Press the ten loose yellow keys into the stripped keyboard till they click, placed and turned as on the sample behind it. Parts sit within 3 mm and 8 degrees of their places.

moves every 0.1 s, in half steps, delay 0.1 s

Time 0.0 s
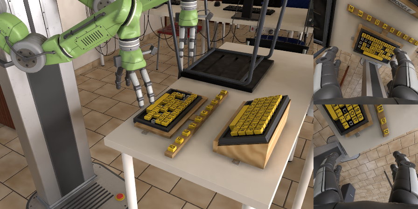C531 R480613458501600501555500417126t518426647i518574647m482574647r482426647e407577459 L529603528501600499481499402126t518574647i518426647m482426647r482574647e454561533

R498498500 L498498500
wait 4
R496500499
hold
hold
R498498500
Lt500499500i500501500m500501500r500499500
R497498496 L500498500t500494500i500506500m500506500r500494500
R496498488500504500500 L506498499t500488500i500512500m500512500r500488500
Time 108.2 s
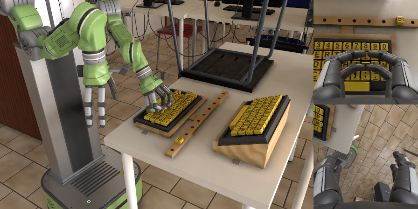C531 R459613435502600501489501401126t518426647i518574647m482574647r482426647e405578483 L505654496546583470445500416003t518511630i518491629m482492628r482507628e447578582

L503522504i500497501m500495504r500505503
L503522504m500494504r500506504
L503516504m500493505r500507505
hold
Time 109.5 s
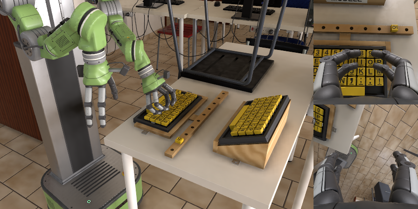C531 R459613435502600500489501401126t518426647i518574647m482574647r482426647e405578483 L509649484546583470446500416024t518520631i518480631m482475632r482525632e450578574

L534492397500500498500
L534498397
L533504402
L529510412498500500500r500499500
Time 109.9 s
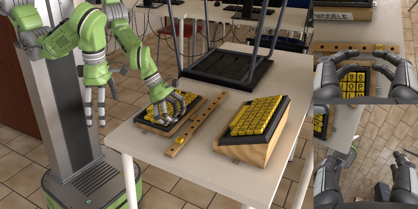C531 R459613435502600500489501401126t518426647i518574647m482574647r482426647e404578483 L516649465547583470446501416026t518521631i518479631m482478631r482522631e459576553

L523514431
L514518451
L506516475
L501510492
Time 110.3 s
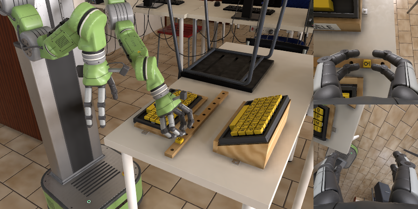C531 R459613435502600501489501401126t518426647i518574647m482574647r482426647e404578483 L520653453547583470446500416026t518521631i518479631m482479631r482521631e464573539

hold
hold
hold
hold
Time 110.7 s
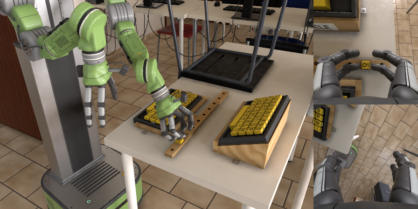C531 R459613435502600501489501401126t518426647i518574647m482574647r482426647e404578483 L520653453547583470446500416026t518521631i518479631m482479631r482521631e464573539

L500508502500500498500
L500516500
L498516500
L498512502t500497500i500503500m500503500r500497500
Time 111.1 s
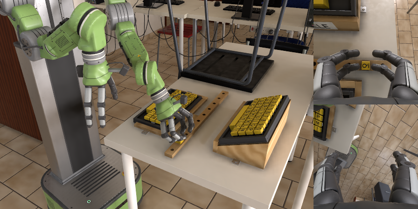C531 R459613435502600501489501401126t518426647i518574647m482574647r482426647e404578483 L520656453548583470446501416025t518521631i518479631m482479631r482521631e464573538

L498508502t500492500i500505500m500508500r500492500
Lt500495500i500505500m500510500r500495500
Lt500497500i500505500m500505500r500495500
Lt500498500i500505500m500500499r500499500
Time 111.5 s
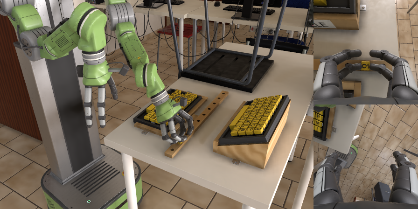C531 R459613435502600501489501401126t518426647i518574647m482574647r482426647e404578483 L520657453548582470446500416014t518515631i518485631m482484632r482517631e464573537

Li500505500m500500499
Lt500497500i500503500r500499499
Lt500500499i500502499m500504499r500496499
Lt500498498i500504497m500508497r500492497
L500494502t500496496i500508494m500512494r500488494
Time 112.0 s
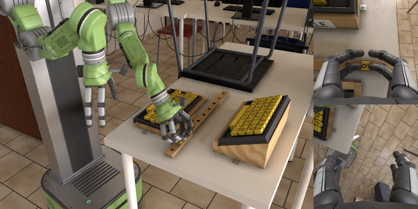C531 R459613435502600501489501401126t518426647i518574647m482574647r482426647e404578483 L520657453548583470446500416007t518512630i518490630m482484631r482516631e464573538

L500488502t500495496i500509494m500514492r500486492
L500478502
L499472506t500498499i500503499
L502468526498512500500t500502502i500497503m500509496r500492496
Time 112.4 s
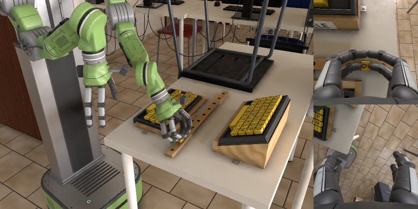C531 R459613435502600501489501401126t518426647i518574647m482574647r482426647e404578483 L520653453548583470446500416000t518509627i518496625m482484631r482516631e464573539

L504468550500526500500t500505503i500494504m500505498r500496498
L507472580500542500500
L510478600500554500500t500500499i500500499m500509496r500491496
L509484610500560500500t500495497i500507496m500513493r500487493
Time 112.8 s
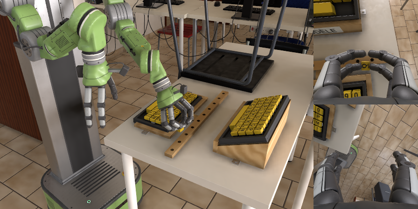C531 R459613435502600501489501401126t518426647i518574647m482574647r482426647e404578483 L521648465540583460429500430006t518513630i518491629m482484631r482516631e459576558

L509486610500562498500i500508495m500514492r500486492
L507492610500562498500i500505497
L508494612500562500500t500498499i500502499
L507496610500562500500t500502501i500497502m500508496r500492496
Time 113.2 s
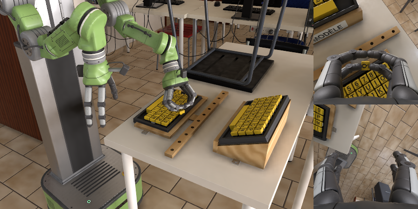C531 R459613435502600501489501401126t518426647i518574647m482574647r482426647e405578483 L521646488519583447406501467000t518509627i518496626m482484631r482516631e453577572

L508496612498564500500t500504503i500493504m500504498r500496498
L506502614500564500500t500504502i500494503
L506504616500562500500t500500499i500500499m500509496r500491496
L508510612502562502500t500495497i500507496m500513493r500487493
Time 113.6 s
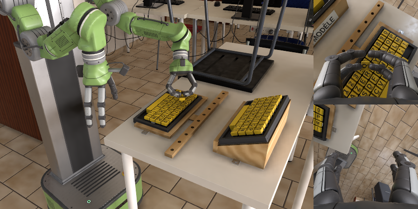C531 R459613435502600501489501401126t518426647i518574647m482574647r482426647e404578483 L522646513492582443401501516006t518513629i518491629m482484631r482516631e456577573

L507514604502562502500i500508495m500514492r500486492
L505518584502552500500i500505497
L502520562502540500500i500503499
L499516535502524502500t500502502i500497502m500508496r500492496
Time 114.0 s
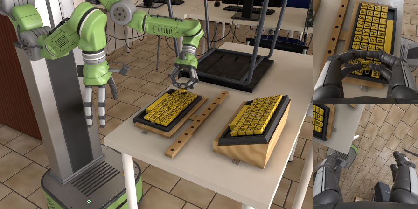C531 R459613435502600501489501401126t518426647i518574647m482574647r482426647e404578483 L523649530474582449412502547000t518509627i518496626m482484631r482516631e466576573

L498508514502512502500t500505503i500494504m500504498r500496498
Lt500504502i500494503
L498500500t500500499i500500499m500509496r500491496
Lt500495497i500507496m500513493r500487493
